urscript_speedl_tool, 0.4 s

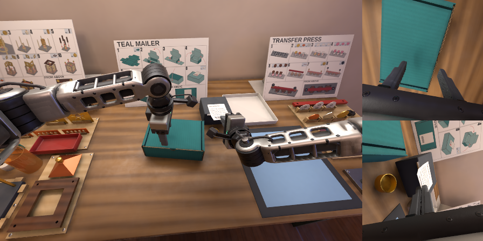R 164 423 389, -7 40 91, -3 -92 40, 0. L -50 398 304, 3 100 4, -10 5 -99, 66. Base. Head 3 48. Camera 1337, 0 74 67, 100 0 0

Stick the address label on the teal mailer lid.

speedl(in_tool([0.001, 0.023, -0.175, 0.00, 0.00, 0.00]), a=5) # right
rq_move(254) # right
speedl(in_tool([-0.100, -0.145, -0.094, -0.10, 0.24, -0.01]), a=5) # left
rq_move(181) # left
set_base([0.000, 0.000, 0.000])
set_head([0.00, 0.00])
